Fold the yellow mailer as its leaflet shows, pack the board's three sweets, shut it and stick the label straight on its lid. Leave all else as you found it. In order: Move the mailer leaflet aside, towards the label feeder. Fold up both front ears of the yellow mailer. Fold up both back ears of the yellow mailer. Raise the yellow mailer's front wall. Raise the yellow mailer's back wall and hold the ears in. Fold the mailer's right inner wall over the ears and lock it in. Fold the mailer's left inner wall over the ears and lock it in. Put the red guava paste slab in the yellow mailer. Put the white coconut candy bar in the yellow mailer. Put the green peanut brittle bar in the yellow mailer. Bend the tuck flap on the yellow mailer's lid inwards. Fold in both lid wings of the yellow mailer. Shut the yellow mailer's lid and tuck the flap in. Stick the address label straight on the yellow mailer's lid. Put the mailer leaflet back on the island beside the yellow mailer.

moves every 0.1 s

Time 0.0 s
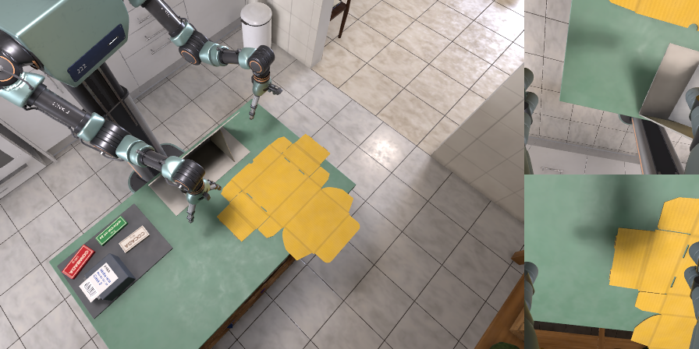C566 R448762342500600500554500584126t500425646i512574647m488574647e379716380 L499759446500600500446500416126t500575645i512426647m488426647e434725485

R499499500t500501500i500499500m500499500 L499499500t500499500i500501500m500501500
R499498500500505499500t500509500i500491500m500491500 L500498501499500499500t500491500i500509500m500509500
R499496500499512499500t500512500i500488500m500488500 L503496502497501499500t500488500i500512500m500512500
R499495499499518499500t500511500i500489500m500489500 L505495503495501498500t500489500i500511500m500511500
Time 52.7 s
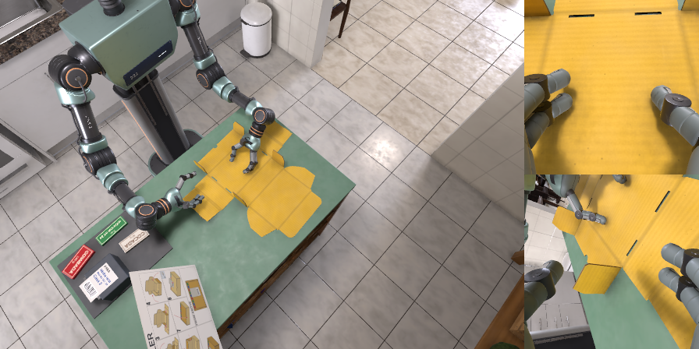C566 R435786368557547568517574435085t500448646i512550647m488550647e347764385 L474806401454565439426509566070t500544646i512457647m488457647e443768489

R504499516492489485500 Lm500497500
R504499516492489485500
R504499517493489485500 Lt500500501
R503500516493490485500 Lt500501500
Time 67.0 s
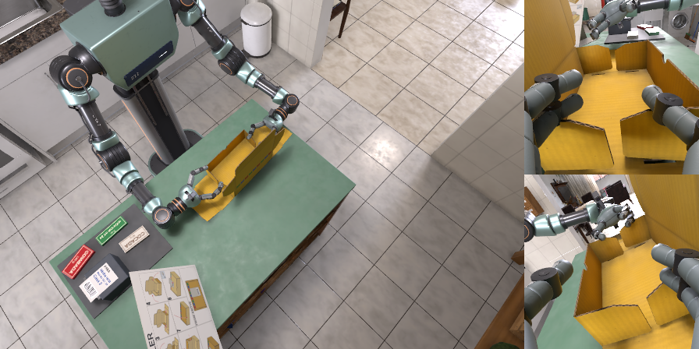C566 R449781373568506573564542436069t500458646i512540647m488549647e357766390 L492791422436505424425515564052t500535646i512467647m488467647e465763505

R487506487503500515500i500488500m500488500 Lt500499500
R494509492503500519500i500488500m500488500 Lt500499500
R495510493503501519500t500502500i500488500m500488500
R494509492502502519500t500510500i500495500m500488500
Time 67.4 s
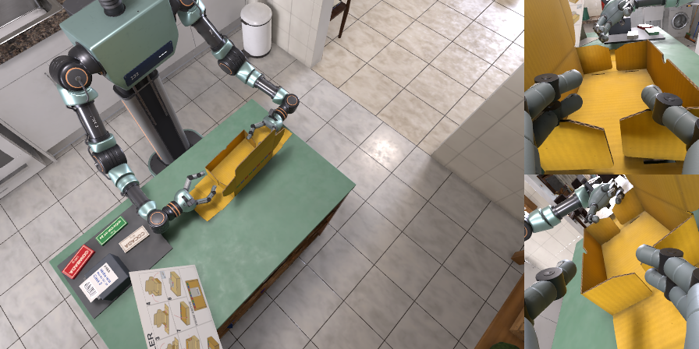C566 R445785370566520573551559437054t500461646i512527647m488536647e355764387 L492791422436505424425515564051t500535646i512467647m488466647e465763505

R493509491502503520500t500512500i500495500m500488500 Lt500498500
R493509489502504520500t500512500i500497500m500489500
R493509489502505519500t500506500i500497500m500495500
R493508489502505519500t500502499i500499500m500499500 Lm500499500
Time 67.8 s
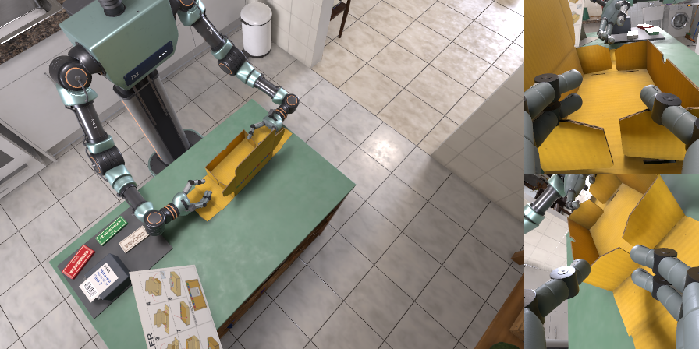C566 R442789365562536570529572437035t500473646i512524647m488525647e354763385 L492791422436505424425515564051t500534646i512467647m488466647e465763505

R493507489501506519500t500507498i500494499m500495499
R493507488501507518500t500503500i500499500m500498500
R492507487501508518500t500506499i500496499m500495499
R491506486501508518500t500499500i500502500m500500501
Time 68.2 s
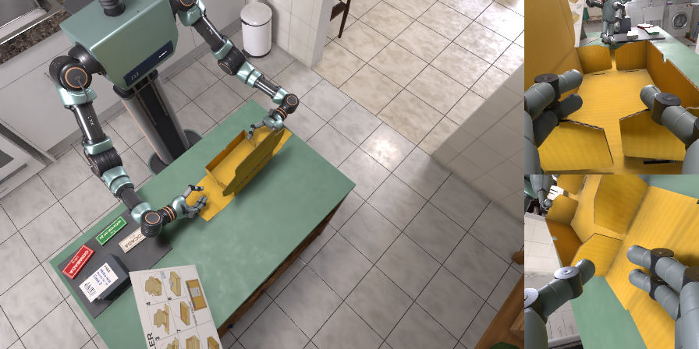C566 R438792360557551564503578437027t500478645i512521646m488522646e353762383 L492791422436505424425515564050t500534646i512467647m488466647e465763505

R491506486501509518500t500499500
R491505486501510517500m500501500
R491505486501510517500 Lm500499500
R491504485500510516500 Lt500499499m500499500
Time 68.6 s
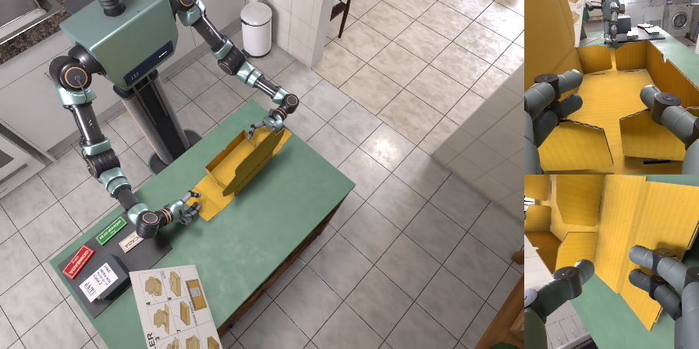C566 R434795354552563558475576440029t500476645i512523646m488523646e352761380 L492791422436505424425515564050t500534646i512467647m488466647e465763505

R490504484500511516500 Lm500499500
R490503484500512516500 Lm500499500
R491503485500512515500 Lm500499500
R495501491499508509500 Lm500500501
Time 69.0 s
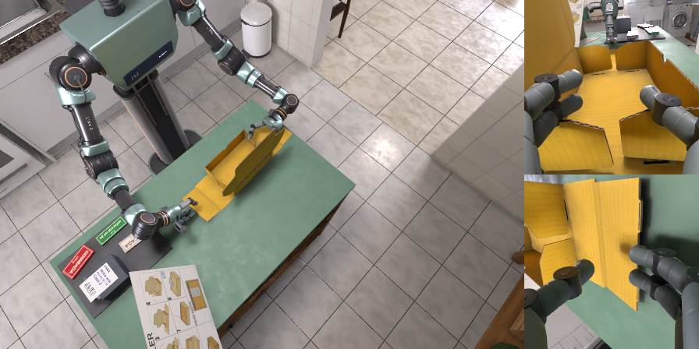C566 R430796347546573550451568446029t500476645i512523646m488523646e351759378 L492791422436505424425515564050t500534645i512467647m488467646e465763505

R498500497 Lm500500501
R500500500 Lt500500501m500499500
Lm500499500
hold
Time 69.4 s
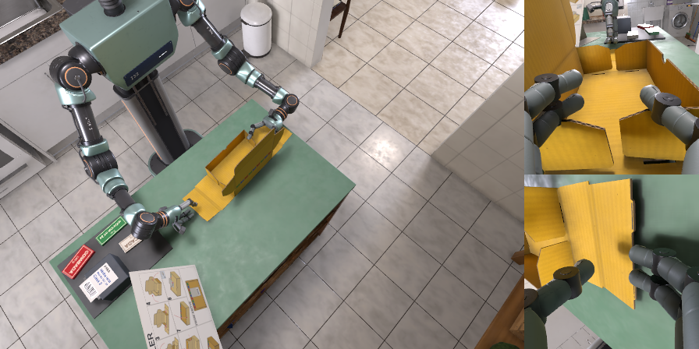C566 R430796347546574548449567446029t500476645i512523646m488523646e351759378 L492791422436505424425515564050t500534646i512467647m488468647e465763505

Lm500499500
hold
R500499501 Lm500498500
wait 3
R499503501500500501500
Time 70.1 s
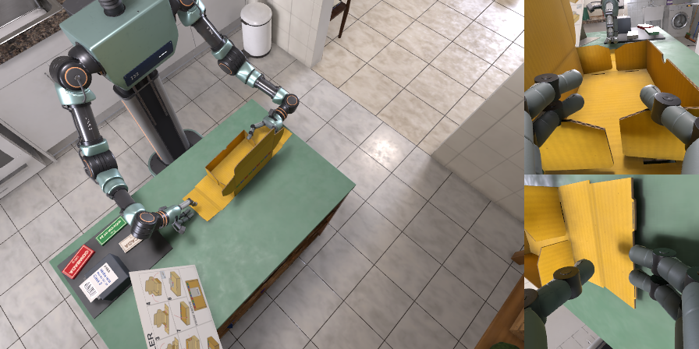C566 R430796347546574549449567446029t500476645i512523646m488523646e351759378 L492791422436505424425515564050t500534646i512467647m488468647e465763505

R499507501501500501500
R500514502503500498500
R503519503505500495500 Lm500497500
R506516507505500495500 Lt500500499
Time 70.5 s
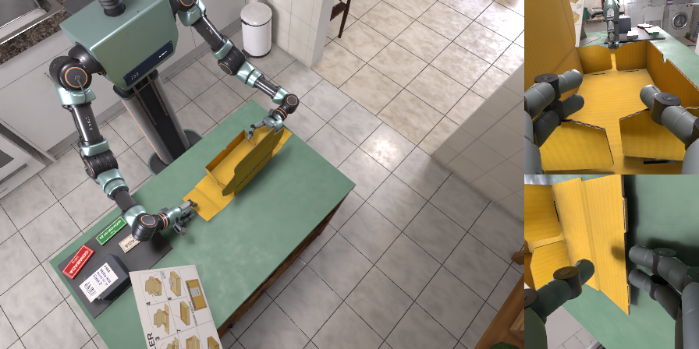C566 R429801348548571551451570448029t500476645i512523646m488523646e351760379 L492791422436505424425515564050t500534646i512467647m488468647e465763505

R509507510503500497500
R510501512503500498500
R510498511503500497500t500497500i500503500m500503500 Lt500501500
R507493508505501496500
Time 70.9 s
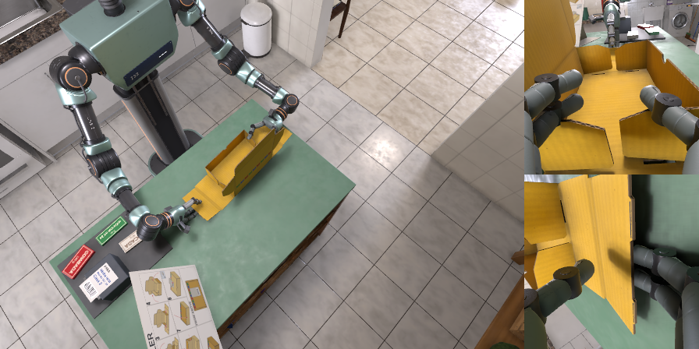C566 R433803352551566555454575452031t500476645i512523646m488524646e353761381 L492791422436505424425515564050t500534645i512467647m488467647e465763505

R504487505506501494500m500502500
R502484502507501493500
R502483502507501493500t500497500i500502500m500502500
R503482503507501493500i500502500m500503500
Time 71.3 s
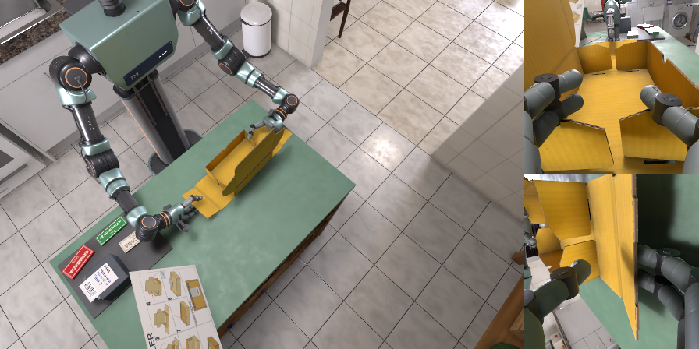C566 R434797354557556560461583460036t500473645i512526646m488526647e351761380 L492791422436505424425515564050t500534645i512467647m488467647e465763505

R505481505507502493500
R506480507508502493500
R507479508508501493500t500497500i500503500m500503500
R512474514510500490500i500504500m500503500 Lt500501501
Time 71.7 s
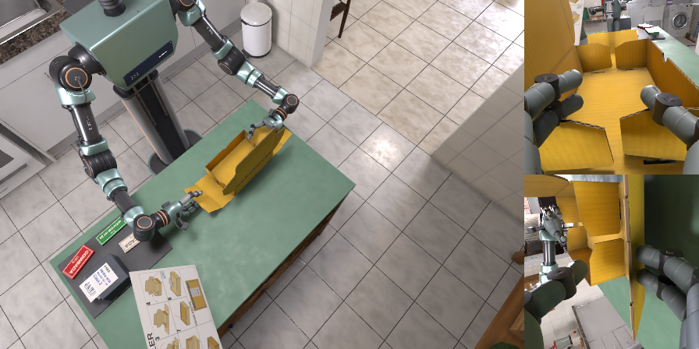C566 R436789356564544564469590470042t500470645i512529646m488530647e349761380 L492791422436505424425515564050t500534645i512467647m488467647e465763505

R516470519512500488500t500495500i500506500m500505500
R517474520511500489500t500494500i500508500m500507500 Lt500500501
R516481518509499491500i500505500
R515487517507499493500i500502500
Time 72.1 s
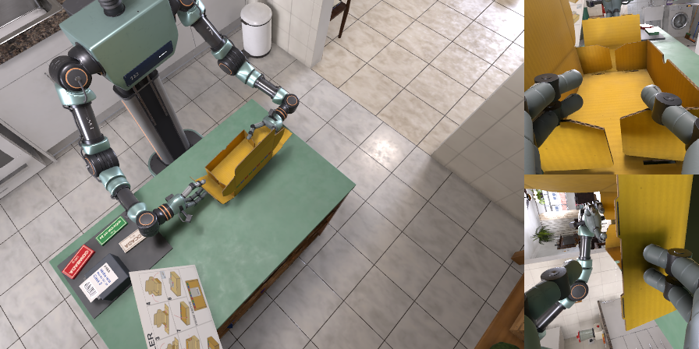C566 R442778363568524569482597483055t500464645i512536646m488537646e350762383 L492791422436505424425515564051t500535646i512467647m488467647e465763505

R516488518507499493500t500495500i500503500m500506500
R520491523509497491500t500495500i500504500m500507500
R523495527510496490500
R517508522502496494500 Lt500499500
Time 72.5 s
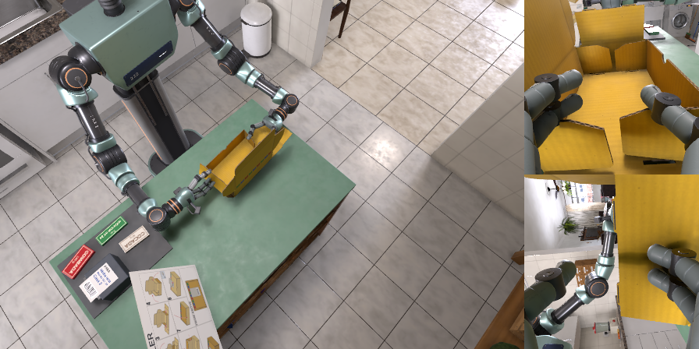C566 R450773372568508573495600494063t500460645i512539646m488540646e357765387 L492791422436505424425515564051t500534646i512467647m488466647e465763505

R507520515492498499500 Lt500499499
R499527509486498501500
R498527507485499502500
R500518506486500505500
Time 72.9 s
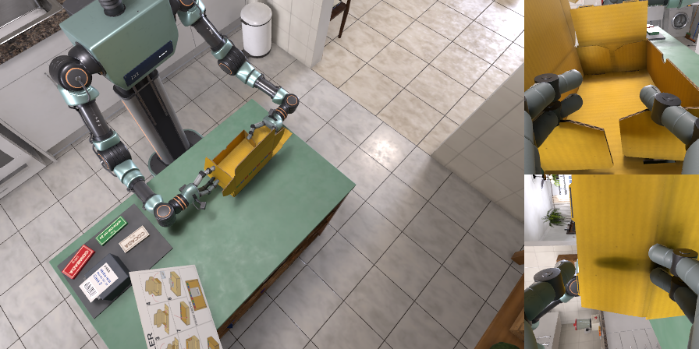C566 R451783377565518573496598480064t500459645i512538646m488543646e358766391 L492791422436505424425515564050t500534645i512467647m488466647e465763505

R503507505488501508500m500498500 Lm500499500
R504501506489501510500i500504501m500497500
R505500505489501510500i500503500m500496500
R505501505489502510500i500501500 Lt500501500
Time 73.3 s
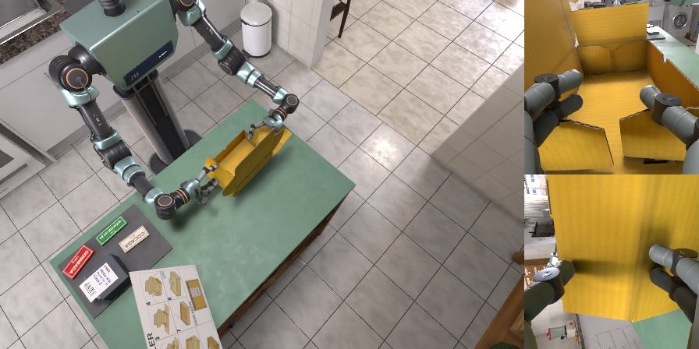C566 R452785379563538568484592464065t500459645i512540647m488541646e358768394 L492791422436505424425515564050t500534645i512467647m488467647e465763505

R505501504488502509500t500502500i500498500m500497500
R504502504488502510500t500508500i500493500m500495500
R504504504488502511500t500517498i500487499m500488499 Lm500499500
R505505504487502511500t500523495i500483497m500484497
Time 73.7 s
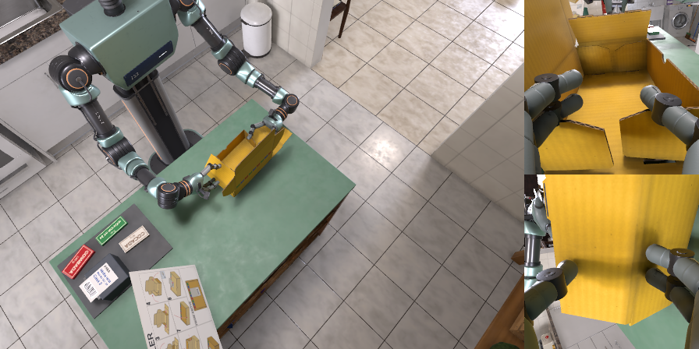C566 R453787380558557558470581450054t500464645i512535647m488536646e361769398 L492791422436505424425515564050t500534645i512467647m488467647e465763505

R505506504487502511500t500500501i500499500m500500501
R505508505486502512500t500491502i500504501m500504501 Lm500499500
R505511505486502512500t500489503i500504501m500504502
R504512504487502511500t500492501
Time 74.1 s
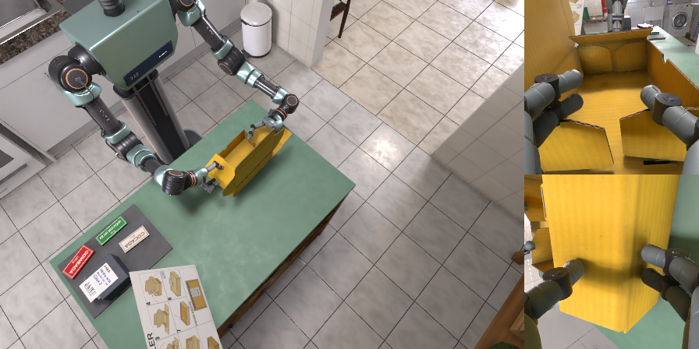C566 R454790381549576543456564437052t500465645i512534647m488534647e368770405 L492791422436505424425515564050t500534645i512467647m488467646e465763505

R503513502489501509500t500501501i500496500m500496500
R502513500492501508500t500509499i500494499m500494499
R500513499494501506500t500517496i500489498m500489497 Lt500501501
R500511498495501505500t500512498i500494499m500494499
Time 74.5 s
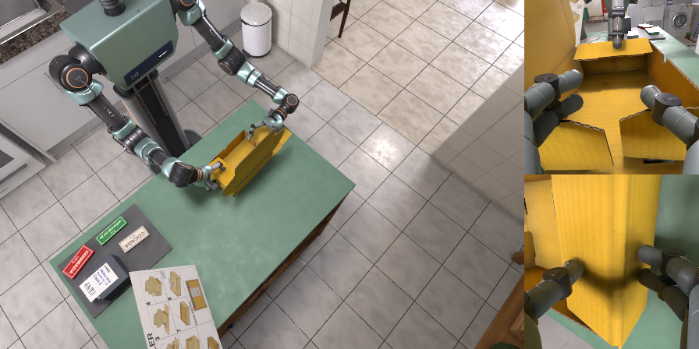C566 R455795381541585533449551431044t500468645i512529646m488529646e373770411 L492791422436505423425515564050t500534645i512467647m488467646e465763505

R499511498495500504500t500506499m500497500
R499511499496500503500
R499511499496500503500t500503500i500497500m500497500
R499511499496501504500t500504500
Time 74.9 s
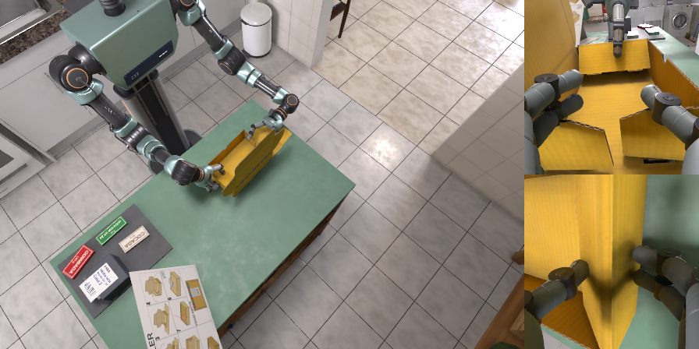C566 R454799381537589527446544428036t500473645i512525645m488526646e375770413 L492791422436505424425515564051t500535646i512467647m488467646e465763505

R499509498497501504500t500505500
R499507498497500503500t500506499i500498500m500497500 Lt500500499
R498506497498500502500t500507499i500497500m500496500
Rt500508498i500496499m500496499
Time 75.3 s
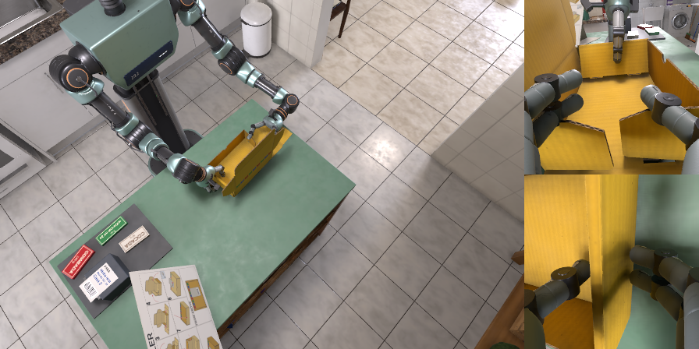C566 R454801380534591523444539427031t500475645i512523645m488523646e376770415 L492791422436505423425515564050t500534645i512467647m488467646e465763505

R497504498499500502500t500509498i500495499m500496499 Lm500499501
R497503498499500502500t500509498i500495499m500495499
R498502498500500502500t500509498i500495500
Rt500509497i500495499m500495499
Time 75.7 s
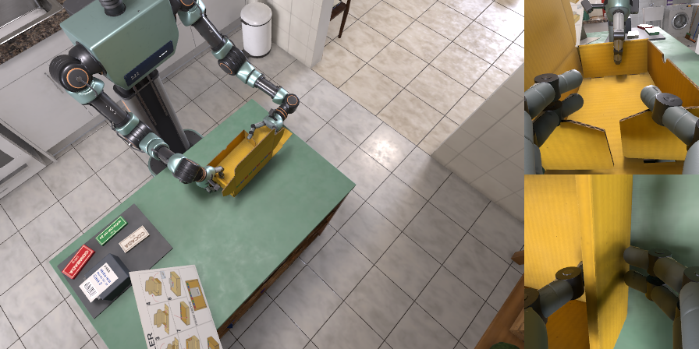C566 R454802380532592522443538427021t500479644i512517644m488518645e376769415 L492791422436505423425515564050t500534645i512467647m488467647e465763505

R498501498t500511497i500495499m500495499 Lm500499500
R498500498t500512497i500495499m500495499 Lt500500501
Rt500513496i500495499m500495499
Rt500514495i500494498m500494498
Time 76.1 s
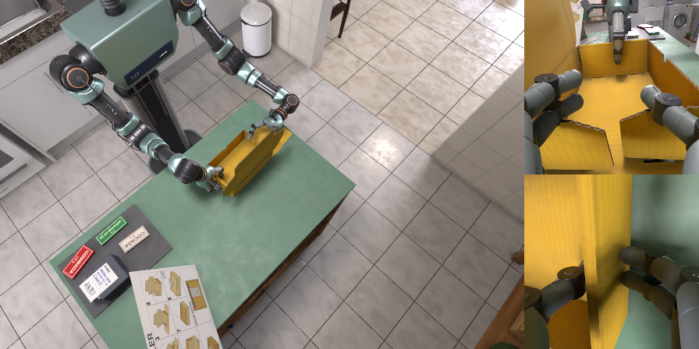C566 R454802380531592523443537427018t500480645i512516645m488516645e377769415 L492791422436505424425515564050t500534646i512467647m488467647e465763505

Rt500515494i500492498m500493498
Rt500516494m500492498 Lm500499499
Rt500517494i500491498
Rt500518493i500491497m500492497 L499504501
Rt500519493m500491497 L499491501
Rt500520492i500490496m500490496 L498478500
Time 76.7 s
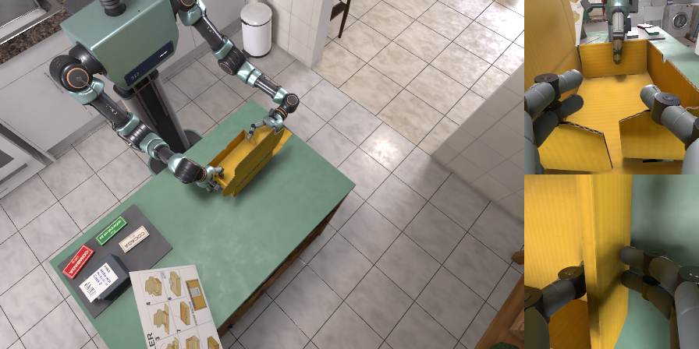C566 R454802379531592523443537427017t500480645i512515645m488515645e377769415 L492790422436506423425514564050t500534646i512467647m488467646e465764506

R501501497t500520491i500489496 L496475493502500500500
R504501497t500521491m500489496 L494483487503499497500
R508501495i500488495m500488495 L494490481505498496500m500500501
R511501495t500522490i500487495m500487495 L495495477506498495500
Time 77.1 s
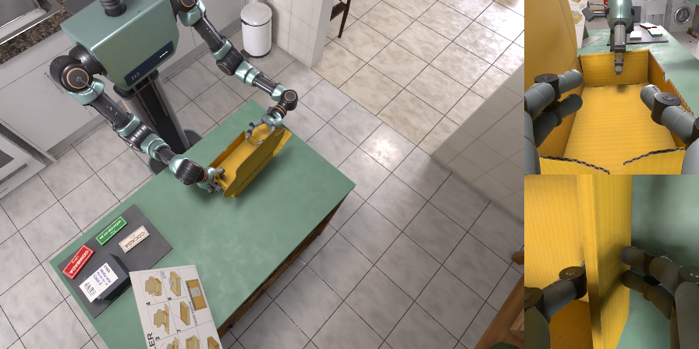C566 R455802378531592522443537427017t500481645i512515645m488515645e378768414 L491783417437511423424513564051t500534646i512467647m488466646e462765507

R513501494 L495499475506498495500
R514501494t500523489i500485494m500485494 L495503473506498494500m500501500
R514501494 L494507472507497493500
R515501494t500524488i500484493 L493510471507497493500
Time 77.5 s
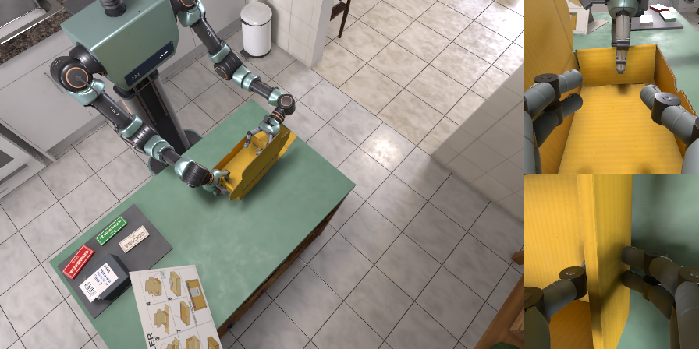C566 R461802375531592522443537427017t500482644i512515645m488515645e382766411 L489785406441523423423514563050t500534646i512467647m488467647e460765499

R515501493t500525488m500484493 L492514470507497493500
R515501493 L492518469508497493500
R513501494t500526487i500483493m500482493 L491522469508497492500
R512501495 L489525469508497492500
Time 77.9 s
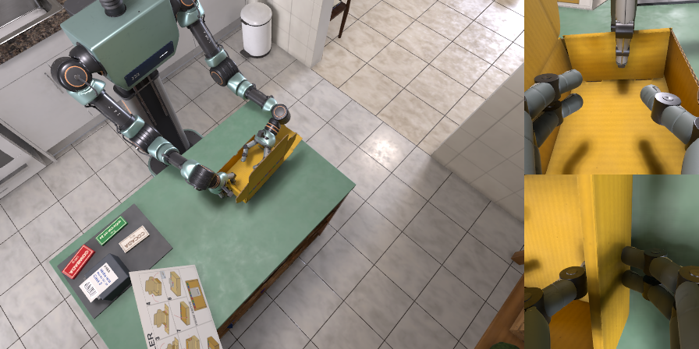C566 R467802373531592522443537427016t500482644i512515645m488515645e387762408 L486792394447537424422515561050t500534646i512467647m488467647e457763490

R510501496t500527486i500481492m500482492 L486528470508496492500
R509501497 L484527472508496492500
R505501498t500529484i500480491m500480491 L489517482506498495500
hold
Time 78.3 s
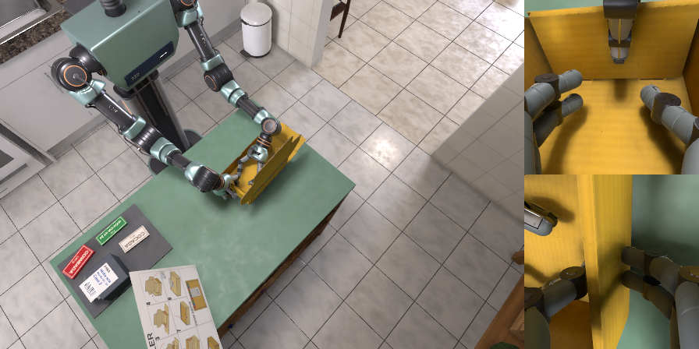C566 R470802371531592522443537427016t500482644i512515645m488515645e390760406 L481803383454549426421516560050t500534646i512467647m488467647e452761482

hold
R500501501
hold
hold
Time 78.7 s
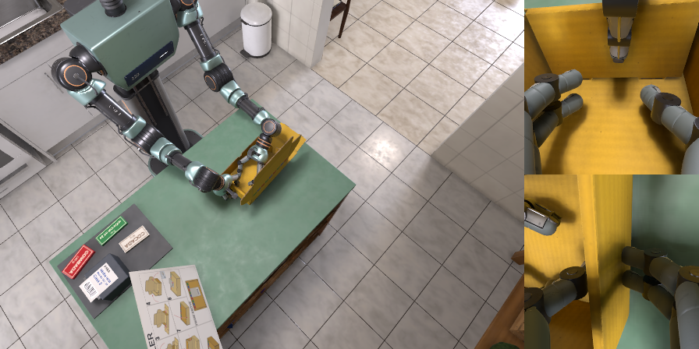C566 R470802371531593522443537427016t500482644i512515645m488515645e390760406 L482803383454550426421516560050t500534646i512467647m488467647e452761481

L492505491
R499501501500500500500 L485510484
R499501500498501501500t500528486m500481492 L483509481
R499502500497501503500 L487504486
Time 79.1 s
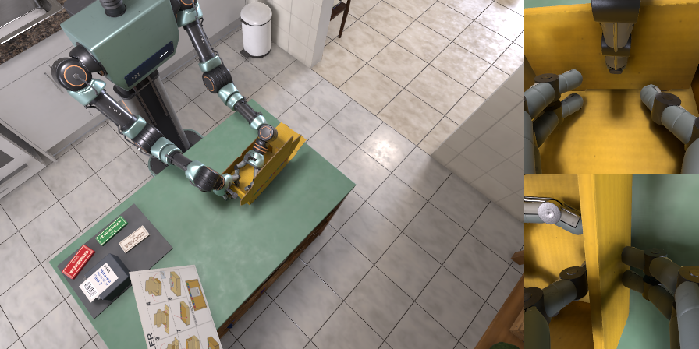C566 R470802371530593521442535426016t500482644i512515645m488516645e390760406 L477806378454550426421515560050t500534646i512467647m488467647e451760478

R499503501t500529485i500479491m500479491 L489501489
R500504503500500501500 L490501490
Rt500526486i500477489m500476489 L491501491
Rt500523487 L492501493
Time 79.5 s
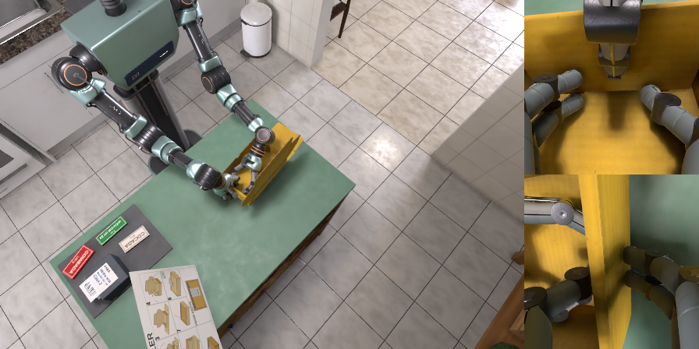C566 R470802370528594517441531426011t500488642i512516645m488517645e391760407 L475806375454550426421516559050t500534646i512467646m488467647e450759476

L493501494
R501504505t500520490i500477489m500476489 L494501496500500500500t500500499
hold
Rt500517491i500477489 Li500500501
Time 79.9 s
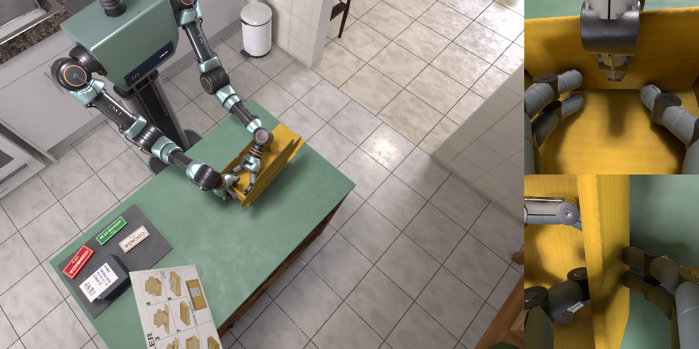C566 R470802370528594517441531426008t500490641i512515645m488515644e391760407 L474806374455549425421516559050t500534645i512467646m488467647e449759476

hold
Lt500500501
hold
hold
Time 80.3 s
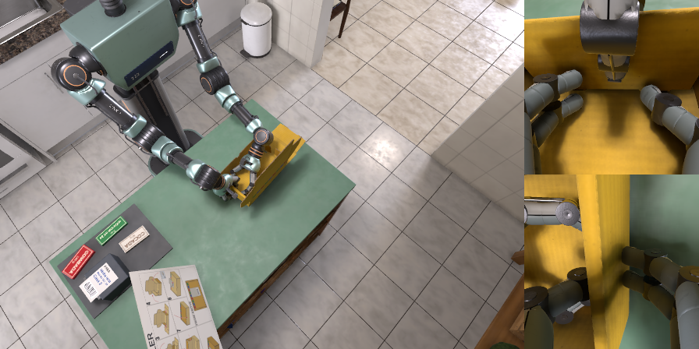C566 R470802370528595517440531426008t500490641i512515644m488515644e391760407 L474806374455549425421516559050t500534645i512467646m488467647e449759476

R502506505
R502508505 Li500500502
R501510505 Lt500501500
R501510505
